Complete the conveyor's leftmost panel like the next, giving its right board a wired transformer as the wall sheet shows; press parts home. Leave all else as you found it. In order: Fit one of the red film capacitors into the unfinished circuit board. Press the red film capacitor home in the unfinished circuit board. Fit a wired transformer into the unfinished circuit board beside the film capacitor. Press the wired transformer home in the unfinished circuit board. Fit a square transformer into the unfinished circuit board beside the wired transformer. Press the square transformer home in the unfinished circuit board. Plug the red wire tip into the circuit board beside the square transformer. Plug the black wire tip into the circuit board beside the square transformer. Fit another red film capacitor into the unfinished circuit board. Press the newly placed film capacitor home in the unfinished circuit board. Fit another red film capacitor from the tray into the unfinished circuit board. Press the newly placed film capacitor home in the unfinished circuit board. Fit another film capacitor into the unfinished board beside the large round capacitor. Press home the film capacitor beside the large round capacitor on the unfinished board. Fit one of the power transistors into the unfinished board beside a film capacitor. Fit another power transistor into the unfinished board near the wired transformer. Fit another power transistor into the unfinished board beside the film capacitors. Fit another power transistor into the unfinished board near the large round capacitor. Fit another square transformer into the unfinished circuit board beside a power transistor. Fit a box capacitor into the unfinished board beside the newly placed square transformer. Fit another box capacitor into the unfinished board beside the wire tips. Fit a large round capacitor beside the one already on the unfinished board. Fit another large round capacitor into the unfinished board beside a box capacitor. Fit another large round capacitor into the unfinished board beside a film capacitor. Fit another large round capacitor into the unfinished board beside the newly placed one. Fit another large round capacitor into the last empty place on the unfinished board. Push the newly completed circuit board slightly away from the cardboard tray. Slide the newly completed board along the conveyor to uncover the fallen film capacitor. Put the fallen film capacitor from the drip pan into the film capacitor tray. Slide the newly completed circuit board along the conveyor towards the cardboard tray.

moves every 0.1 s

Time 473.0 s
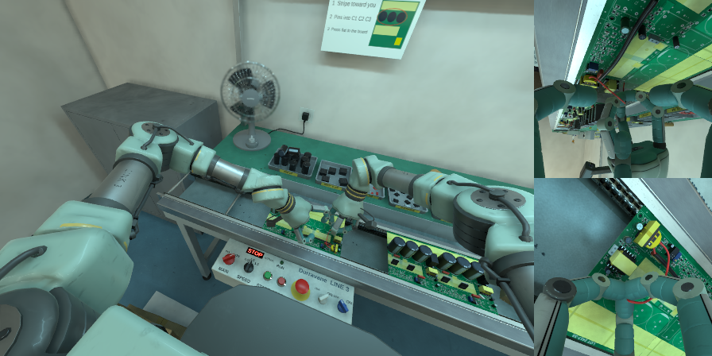C543 R563648342482596477403487519000t500497634i505505634m495505634e599566290 L543637340566574506455534583054t500536637i530482637m470482637e447563336 E522542

R500502497
R500502496
hold
hold
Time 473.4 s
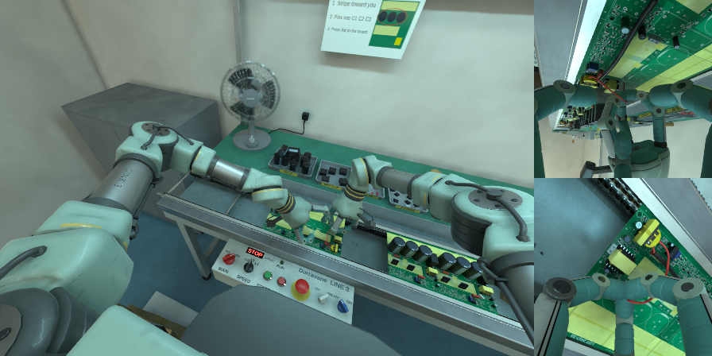C543 R563649342482596477403487519000t500497634i505505634m495505634e599566290 L543637340566574506455534583054t500536637i530482637m470482637e448563336 E522542

hold
hold
R501501496
R501501495
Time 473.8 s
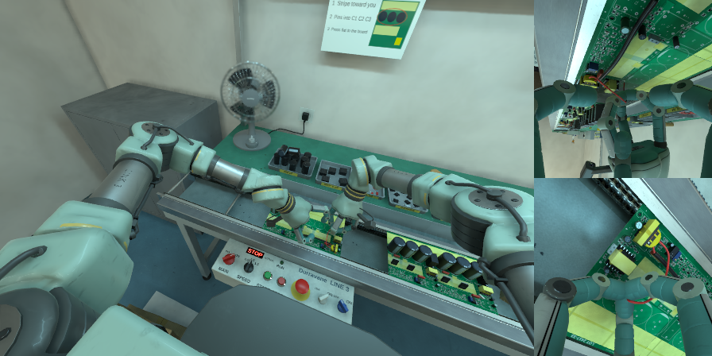C543 R563649342482596477403487519000t500497634i505505634m495505634e599566290 L543637340566574506455534583054t500536637i530482637m470482637e447563336 E522542

hold
hold
hold
hold
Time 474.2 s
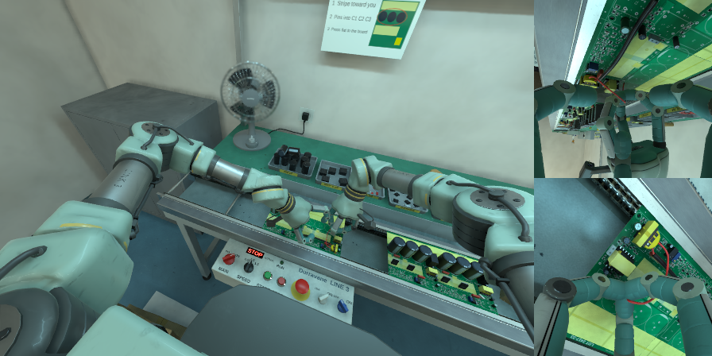C543 R563649342482596477403487519000t500497634i505505634m495505634e599566290 L543637340566574506455534583054t500536637i530482637m470482637e447563336 E522542

hold
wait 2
R501502496
hold
hold
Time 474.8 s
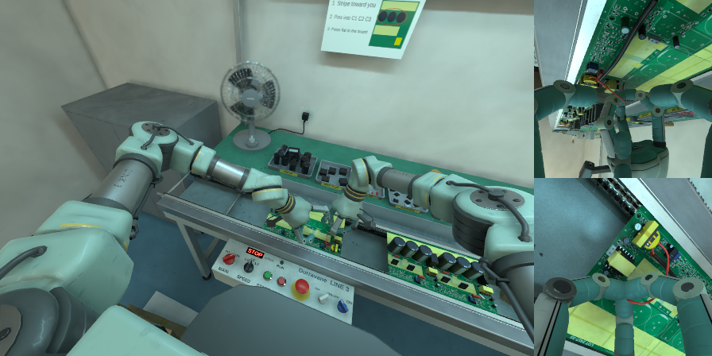C543 R563649342482596477403487519000t500497634i505505634m495505634e599566290 L543637340566574506455534583054t500536637i530482637m470482637e447563336 E522542

R502502496
hold
hold
hold
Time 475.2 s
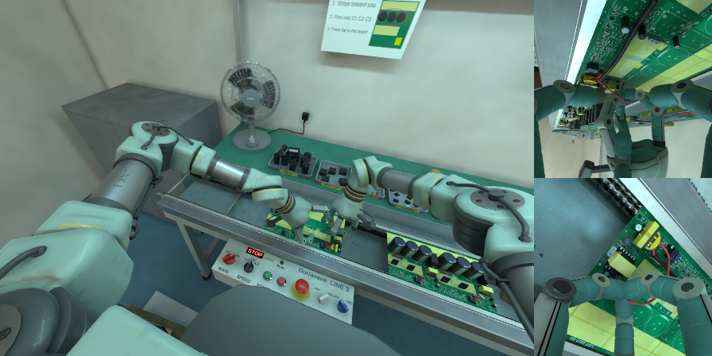C543 R563649342482596477403487519000t500497634i505505634m495505634e599566290 L543637340566574506455534583054t500536637i530482637m470482637e447563336 E522542

hold
hold
R501501497
R501500497
